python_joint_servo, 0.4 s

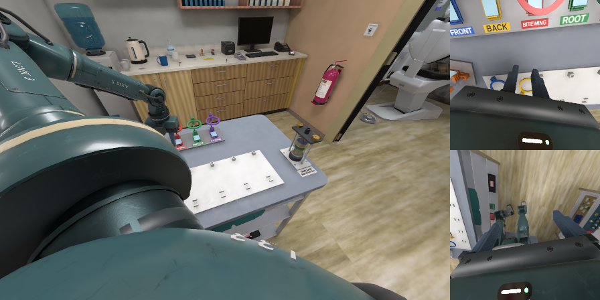R joints 134 56 -105 118 -59 98 -119, 351 -224 359, 0 0 -100, 0 -100 0, 110. L joints 23 117 -60 106 -70 52 38, 244 569 123, 0 -1 -100, 74 -67 0, 27. Torso joints 433. Base. Head 46 44. Camera 86 59 545, 50 52 -69, 72 -69 0
right.servo_j([2.330, 0.970, -1.837, 2.051, -1.030, 1.708, -2.080])
right.gripper.move(0.110)
left.servo_j([0.395, 2.050, -1.044, 1.858, -1.226, 0.911, 0.664])
left.gripper.move(0.027)
torso.move(0.433)
base.move(0.000, 0.000, 0.000)
head.move(0.811, 0.767)

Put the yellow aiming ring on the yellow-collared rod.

right.servo_j([2.330, 0.970, -1.838, 2.052, -1.030, 1.707, -2.080])
left.servo_j([0.357, 2.145, -1.204, 2.238, -1.520, 0.656, 0.797])
